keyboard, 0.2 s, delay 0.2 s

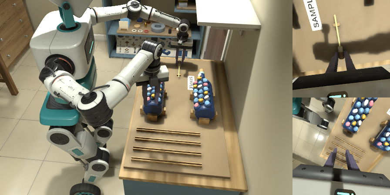R 19 744 748, 0 100 0, 97 0 24, 36. L 215 952 1316, -1 100 0, -99 -1 13, 25. Base. Camera 988, 0 69 72, 100 0 0

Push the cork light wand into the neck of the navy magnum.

L> d1 r6 x25
